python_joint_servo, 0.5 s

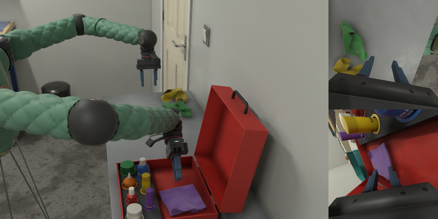R joints 103 42 -122 105 -110 108 61, 757 -366 63, 0 -75 -66, 0 66 -75, 29. L joints 92 56 -90 110 97 -83 -36, 739 255 152, 0 -17 -98, -100 0 0, 50. Torso joints 607. Base. Camera 532 -1376 831, 15 88 -45, 99 -17 1
right.servo_j([1.802, 0.738, -2.133, 1.840, -1.926, 1.888, 1.068])
right.gripper.move(0.029)
left.servo_j([1.612, 0.978, -1.568, 1.917, 1.702, -1.455, -0.635])
left.gripper.move(0.050)
torso.move(0.607)
base.move(0.000, 0.000, 0.000)

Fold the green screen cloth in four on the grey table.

right.servo_j([1.847, 0.853, -2.021, 1.890, -1.789, 1.765, 0.995])
right.gripper.move(0.040)
